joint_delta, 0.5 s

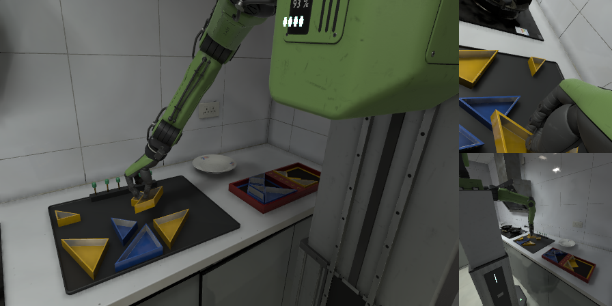R joints -57 65 83 -11 95, 167 -572 96, -11 7 -99, 81 -57 -13, 0, tips 15 39 124, 23 52 125, 6 52 125, -11 43 56. Torso joints 909. Base. Camera 343 216 550, -49 -80 -36, -86 50 6

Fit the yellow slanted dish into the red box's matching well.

R499500500500501501t501513495i499494497m499494497r500500500 B452499530
